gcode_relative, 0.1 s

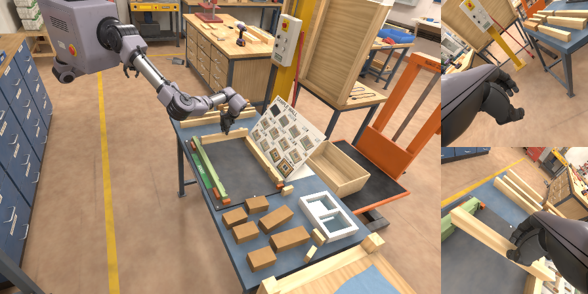R 373 -531 106, -9 -15 -98, 51 84 -18, 14, tips 15 33 124, 22 62 126, 5 62 125, -12 43 55, -28 40 51. L 399 290 161, 0 0 -100, -86 50 0, 35, tips 15 -22 124, 23 -72 125, 5 -72 125, -11 -40 66, -27 -38 59. Base. Camera -555 -1108 894, 65 42 -64, 59 -80 8

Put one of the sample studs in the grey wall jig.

T1 G91 G1 X0.2 Y1.8 Z-3.5 A-1.1 B0.6 C0.1 S0.1
